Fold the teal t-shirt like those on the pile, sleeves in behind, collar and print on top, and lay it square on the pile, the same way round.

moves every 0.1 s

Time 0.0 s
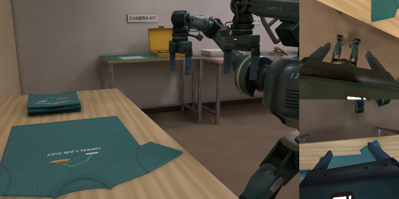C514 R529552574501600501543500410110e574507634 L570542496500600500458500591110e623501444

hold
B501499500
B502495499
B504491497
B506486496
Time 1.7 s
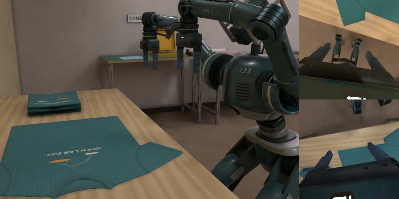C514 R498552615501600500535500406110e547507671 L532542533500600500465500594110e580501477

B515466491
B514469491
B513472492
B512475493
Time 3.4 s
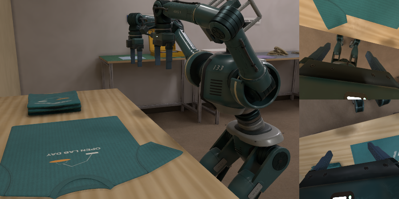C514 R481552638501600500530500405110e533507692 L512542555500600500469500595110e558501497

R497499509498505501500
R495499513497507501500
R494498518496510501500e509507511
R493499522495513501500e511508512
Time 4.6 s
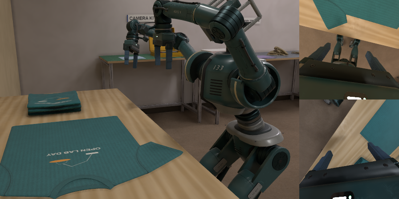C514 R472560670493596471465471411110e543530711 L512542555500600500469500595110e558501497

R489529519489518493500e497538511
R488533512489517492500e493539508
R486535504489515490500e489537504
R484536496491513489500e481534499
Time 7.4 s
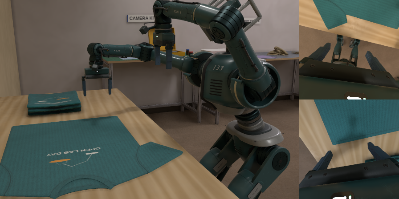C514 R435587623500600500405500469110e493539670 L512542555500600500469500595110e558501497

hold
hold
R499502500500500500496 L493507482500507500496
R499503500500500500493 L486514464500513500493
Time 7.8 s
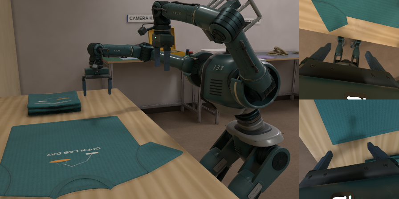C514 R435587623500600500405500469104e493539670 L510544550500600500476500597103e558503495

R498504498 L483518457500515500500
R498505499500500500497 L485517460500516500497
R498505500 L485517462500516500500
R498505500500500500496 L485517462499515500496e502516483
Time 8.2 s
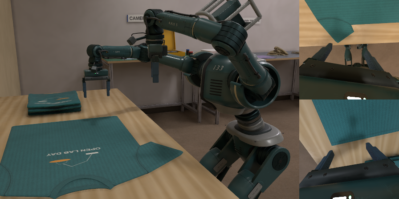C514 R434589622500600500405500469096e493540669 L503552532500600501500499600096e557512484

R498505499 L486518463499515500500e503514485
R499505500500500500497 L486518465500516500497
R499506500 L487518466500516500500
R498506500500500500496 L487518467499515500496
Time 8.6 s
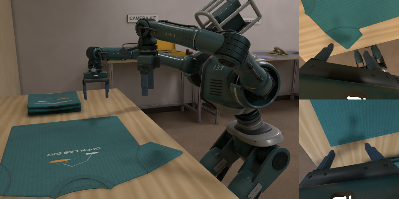C514 R433592622500600500405500469089e492541669 L497559517500600501524499597089e558520478

R498506499 L488518469499515500500
R498506499500500500497 L488519470500516500497
R498506499 L488519471500515500500
R498506500500500500496 L489519472499515500496
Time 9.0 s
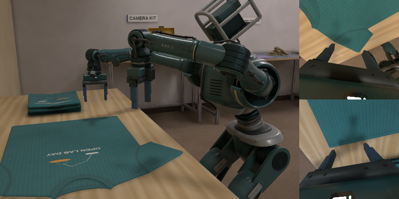C514 R432594622500600500405500469082e492542668 L491568504500600500545499589082e558527473

R499507500 L490519473499516501500e501510494
R499507500500500500497 L490519475500516501497e501509495
R498507499 L491519476500515500500
R498507499500500500496 L491520477500515500496
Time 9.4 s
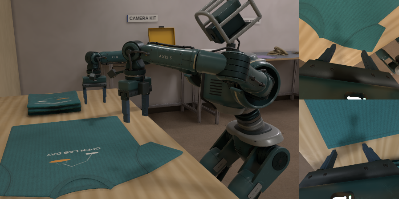C514 R432597622500600500405500469075e491543668 L487576493500600500565500576075e558532471

R499507499 L491520479500515500500
R499507500500500500497 L492520480499516500497
R498508500 L493520481499516500500
R498508499500500500496 L494520482500515500496
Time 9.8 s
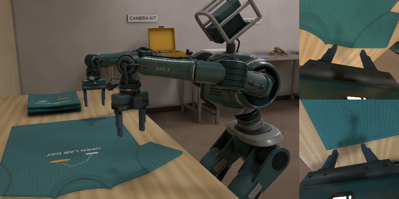C514 R431601621500600500405500469068e491545667 L483585484500600500581500558069e556537470

R499508499 L494520484500515500500
R499508499 L494520485500515500500
R498508500 L495521487500511500500
R498508500 L495521488500506501500e498508499
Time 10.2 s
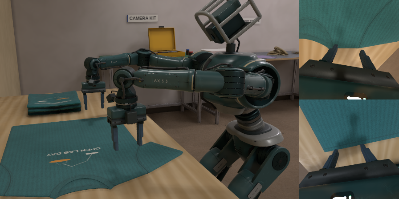C514 R430604621500600500405500469068e490546667 L481595478500600500591499542068e555542469

R499509499 L495522488500505501500e498506500
R499510499 L496522489500505500500
R498510500 L497522490499504500500
R498510500500500500497 L497522491499504500497
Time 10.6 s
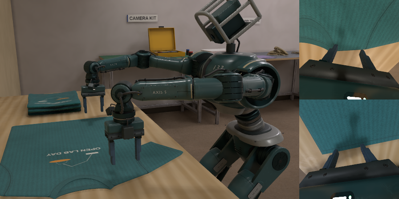C514 R430609621500600500405500469068e490548666 L479604473500600500594500535068e554546469

R499510500 L497523492500504500500
R499510500 L497522494500504500500
R499506500 L499513497
L500504499500501501500
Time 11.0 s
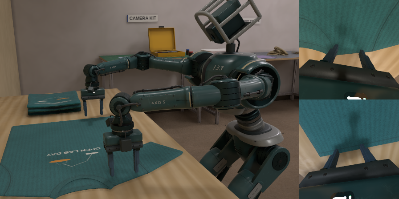C514 R429612621500600500405500469065e489550666 L478612471500600500595500531065e553550470

hold
hold
R500503500 L500503501
R500506499 L500505501
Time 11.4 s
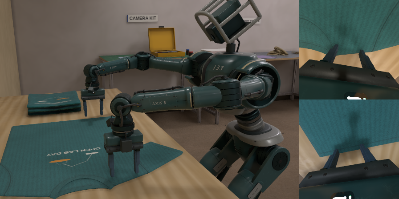C514 R429613621500600500405500469065e489550666 L478613471500600500595500531065e553551469

R501507499 L501507501
R501507500 L501507501
R501507500 L500507501
R500507499 L500506501
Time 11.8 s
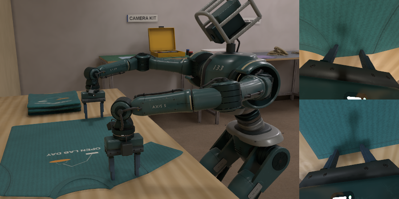C514 R430616621500600500405500469065e489552666 L478615471499600500595501531065e553552469

R500507499 L500507501
R501506500 L501510501
R500504500
hold
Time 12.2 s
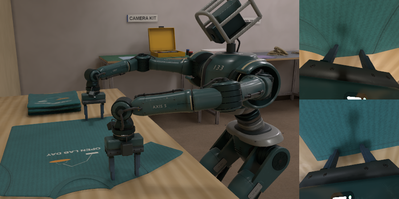C514 R430617621500600500405500469065e489552666 L478615471499600500595501531065e553552469

hold
R500503499 L501508501
L501507501
R500504500 L501506501
R499504500500500500495 L500505500500500499495
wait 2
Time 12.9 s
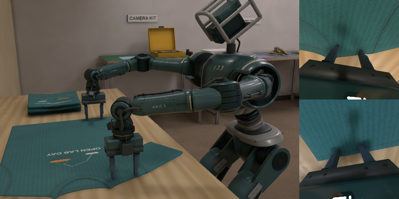C514 R430618621500600500405500469060e489553665 L478615472500600500595500531060e553552470

R500504500 L501505500
R500504500500500500494 L501505500500500499494
hold
R499504500500500500497 L501505500500500500497
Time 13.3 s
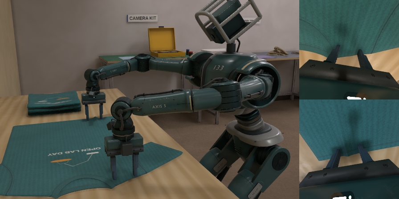C514 R430618621500600500405500469055e489553665 L478615472500600500595500531055e553552469

hold
L501505500500500499500
R500504500500500500496 L500505500500500499497
L500505500500500499497
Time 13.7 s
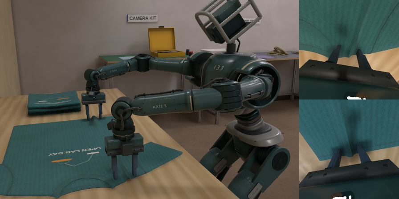C514 R430618621500600500405500469048e489553665 L478615472499600500595501531049e553552469

L501505499500500499497
hold
hold
hold
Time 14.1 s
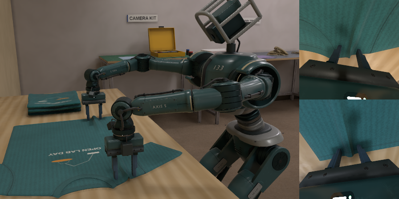C514 R430618621500600500405500469048e489553665 L478615472499600500595501531047e553552469

R500504500500500500494 L500505500499500499496
hold
L501505499500500499497
R499504500
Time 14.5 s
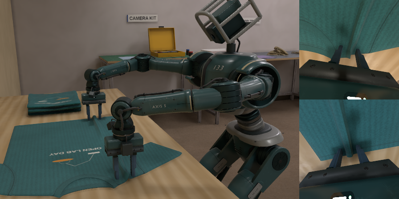C514 R430618620500600500405500469042e489553665 L478615472499600500595500531040e553552469

hold
hold
R500504500500500500494 L501505499500500499496
hold
R499504500500500500497
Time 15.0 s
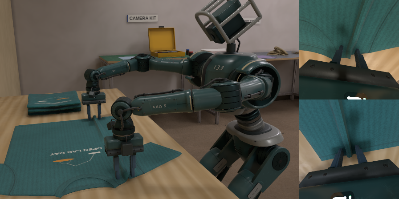C514 R430618620500600500405500469037e489553665 L478615472499600500595500531037e553552469

hold
hold
R500504500500500500496 L501505499500500499494
hold
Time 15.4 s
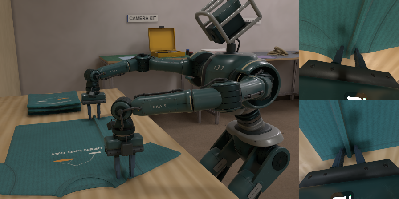C514 R430618620500600500405500469030e489553665 L478615472499600500595500531031e553552469

L501505500500500499497
hold
R499504501500500500494 L501505499499500499496
hold
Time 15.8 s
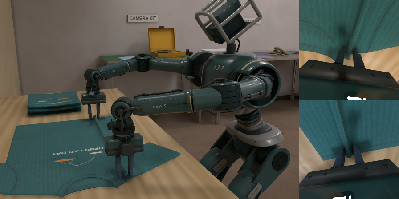C514 R430618620500600500405500469025e489553665 L478615472499600500595500531025e553552469

R500504500500500500497
hold
hold
R500504500500500499496 L501505499500500500494
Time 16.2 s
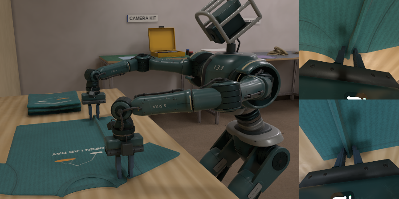C514 R430618620500600500405499469022e489553666 L478615472500600500595500531025e553552469

hold
L500505499500500499497
hold
R500504501501500500500
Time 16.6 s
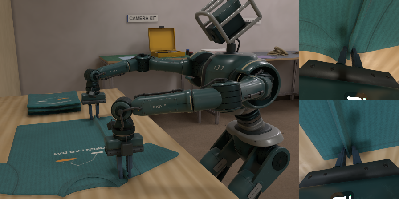C514 R430618620500600500405500469018e489553665 L478615472499600500595501531016e553552469

hold
R500504500500500500494 L501505500500500499496
hold
hold
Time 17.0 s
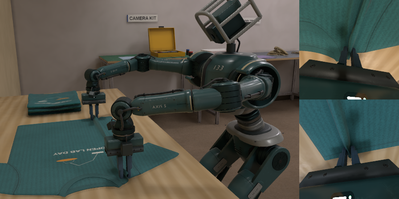C514 R430618620499600500405499469013e489553666 L478615472499600500595500531013e553552469

hold
R500504501500500499496 L501505499500500499496
hold
R500504500501500500497 L501505500500500499497
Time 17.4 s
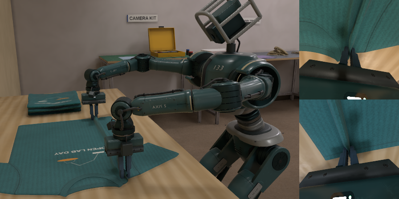C514 R430618620500600500405500469008e489553666 L478615472499600500595500531009e553552469

hold
R500504501500500499503 L501505499500500499503
hold
R500504500500500500495 L500505499499500500495
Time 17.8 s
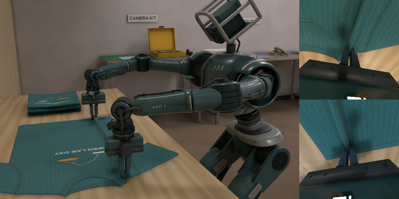C514 R430618620500600500405500469006e489553665 L478615472500600501595500531006e553552469

hold
L501505499500500499500
hold
hold
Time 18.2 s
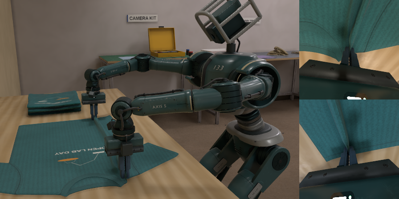C514 R430618620499600500405499469004e489553666 L478615472499600500595501531004e553552469

hold
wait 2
R500498501 L501499499e499494501
R501491501 L501492499e500491501
R501485501 L501486500e501493500
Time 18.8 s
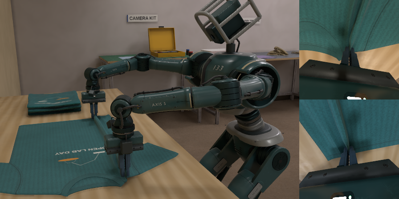C514 R430615621500600500405500469004e489552666 L479613472500600500595500531004e553550469

R501482501 L502483500
R501483501 L501482499
R501483501 L501483500
R501482501 L502483500
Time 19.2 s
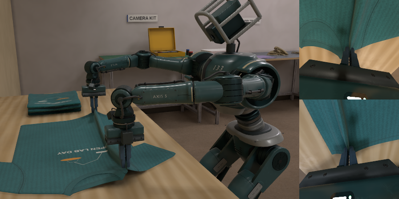C514 R430607621500600500405500469004e490549667 L479605472500600500595500531004e554548469

R502482501 L502481500
R502481501 L502481501
R502481501 L502481501
R502481501 L502481501500500501500
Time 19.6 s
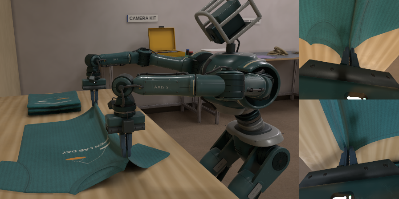C514 R431599621500600500405500469004e491545667 L480597472500600500595500531004e555545469

R502480501500499502500 L502480501499500502500
R503479501500499503500e505488506 L502479500499500502500
R504478501499500503500 L503479500499500502500
R504478501499501502500 L503478501499500503500
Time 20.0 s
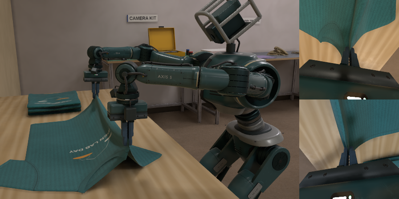C514 R433589621496600499405496469004e493541670 L481587472496600499595504531004e557541468

R504478502499500502500 L504478502499500503500e508488498
R504478502499500503500 L505477501499500503500
R505477502499500503500 L505477501499500503500
R506476502500500503500 L505477502499500502500
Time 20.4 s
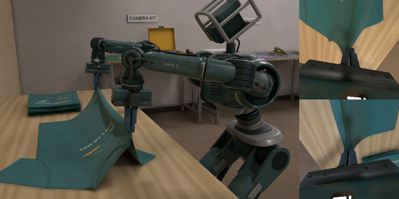C514 R435579622492600497405491469004e495537672 L483577473491600497595509530004e561536467

R506476502500500503500 L505475502499500502500
R507475503499500502500 L506475502499500502500
R507474503499500502500 L507475502499500503500
R507474502499500503500 L507474502499500503500
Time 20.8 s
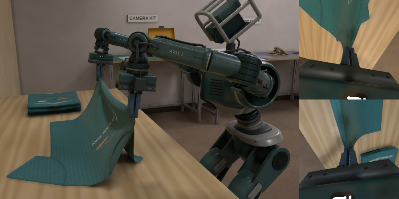C514 R437568623488599496406487469004e497533675 L486566474487599496594514530004e564533467

R508474502499500503500 L507473502500500503500e508488501
R508473503499500503500 L507473503499500502500
R508475503 L507475503499499502500
R505484502500500501500 L505484502
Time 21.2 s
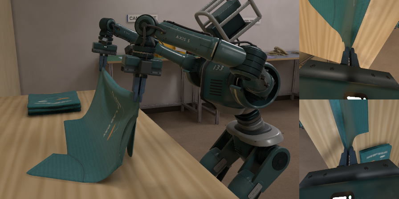C514 R441557624484599495406483469004e499530676 L489555475484599495594517531004e567528467

L502495500500500501500
hold
hold
hold
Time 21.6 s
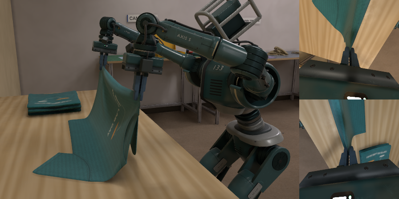C514 R441557624484599495406483469004e500529676 L490555475483598495594517531004e568528467

hold
hold
hold
hold
hold
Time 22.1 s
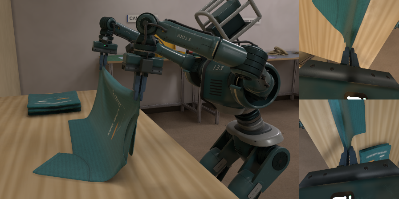C514 R441557624484599495406483469004e500529676 L489555475483598495594517531004e568528467

hold
hold
hold
hold
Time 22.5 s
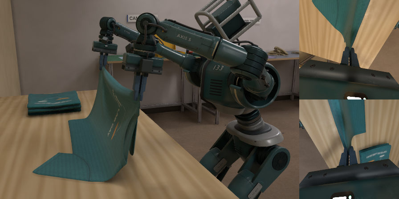C514 R441557624484599495406483469004e500529676 L489555475483598495594517531004e568528467

hold
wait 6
R504487502499500503500 L505487501499500503500
R509475504498500506500e510490509 L509475502498500505500
R513470506498500507500 L513469503498500506500
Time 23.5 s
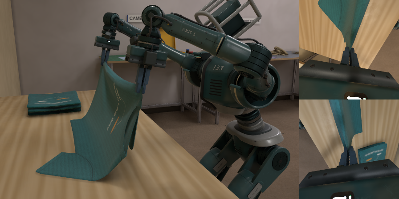C514 R443550625478597493407477470004e502527678 L492548476478597493593523530004e570526467

R512471505498500506500 L512471504498500506500
R511472505498500506500 L511472503498500506500e513490500
R512473505498500506500 L512473503498500505500e513491500
R513474505498500506500 L513473503498500506500e512492500
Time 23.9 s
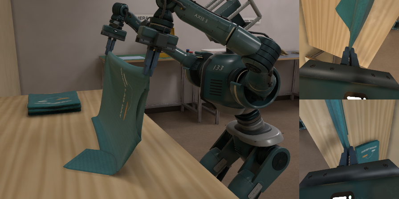C514 R449537627469595490410468471004e506524682 L498535477470595490590532529004e575523467

R513474505498500506500 L512474503498500506500
R513475506498500506500 L512475504498500506500
R512476505498500506500 L513476504498500506500
R512477505499500506500 L514477503498500506500
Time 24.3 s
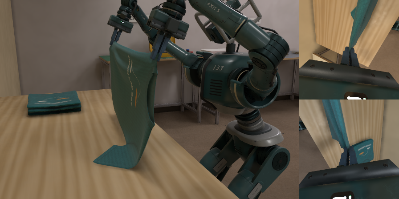C514 R454527629461591487413459472004e510522685 L503524479461591488587541528004e580520466

R513478505499500506500 L513477503498500506500
R514479505498500506500 L513479504497500506500
R514480506498500506500 L513480504497500506500
R514481506498500506500 L514481504498500506500
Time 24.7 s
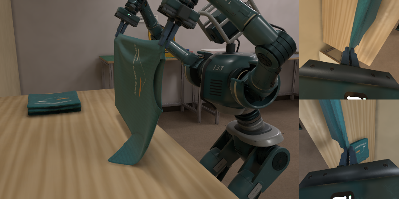C514 R460517632453587485418451473004e513520688 L509515480453587485583550526004e585519466

R514483505498500506500 L514482504498500506500e513495500
R514484505498500506500 L514483505498500506500
R514485506498500506500 L515484505498500505500
R515486505498500506500 L515486504498500505500
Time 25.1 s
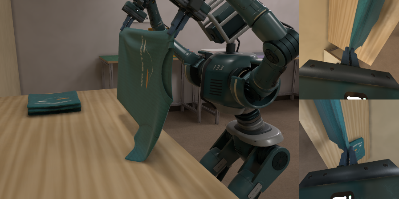C514 R466510634445582482422442474004e517520691 L516508482445582482578557525004e590517466

R515486505499501505500 L514486505498500505500
R515487505499500504500e509497505 L515487505499500505500
R515487505499500505500e510498506 L516487505499500505500
R516487506498500505500e509499506 L516487505498500505500
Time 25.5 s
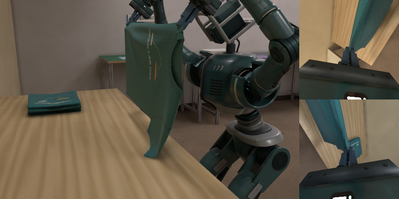C514 R473504636439577481427436476004e520519693 L523502485439577481573564524004e594517466

R516488506498500505500 L516487505498500505500
R516489506498500505500 L516488505498500505500
R517489506499500505500 L516488505498500504500
R517489506499500505500 L516488505498499504500
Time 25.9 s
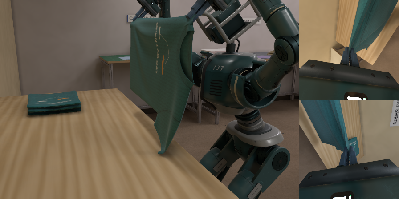C514 R481499638434572479432430477004e524519696 L530497487434572479569569522004e598517466

R517489506499500505500 L517489506499499505500
R517490506498500505500 L517490506499500505500
R517491506498501504500 L518490505498500505500e512500500
R517492507499501504500 L517491506498500505500
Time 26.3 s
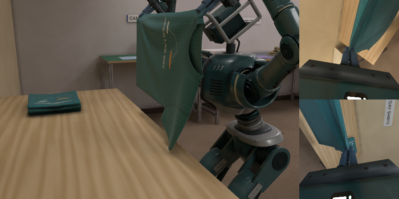C514 R488495641429567477437425479004e526519697 L538493490429566477563575521004e602517466

R518493506499500505500 L518492506498500505500
R518493506498500505500 L518493505498500504500
R518494507498500505500 L518494506499500504500
R518495507499500505500 L518495506499500505500
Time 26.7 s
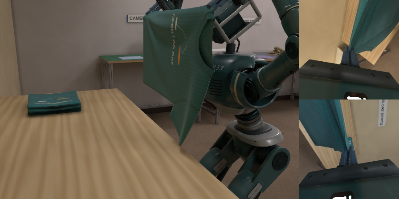C514 R496492643424560475443420481004e529520700 L545490492424561476557580519004e605517466

R517496506499500505500e510501506 L517496506498500505500
R511497503 L511497503
hold
hold
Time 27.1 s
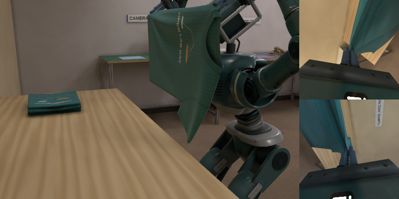C514 R500491645422558475445418482004e532520701 L549489493422558475555582518004e607518466

hold
hold
hold
L500500500
